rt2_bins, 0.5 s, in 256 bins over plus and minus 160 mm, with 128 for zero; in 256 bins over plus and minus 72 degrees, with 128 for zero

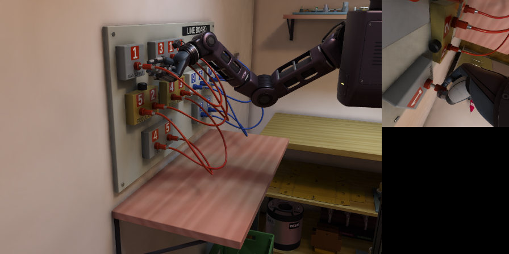R 621 32 411, 59 77 23, 6 24 -97, 2, tips 15 29 104, 14 50 105, 6 38 52, -8 36 47, -18 35 43. Base. Camera 298 962 547, 21 -93 -30, -98 -22 0

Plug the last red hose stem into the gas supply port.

0 133 127 128 129 133 129 255 127 128 128 128 128 128 128 128 128 128 128 128 128 128 128 128 128 128
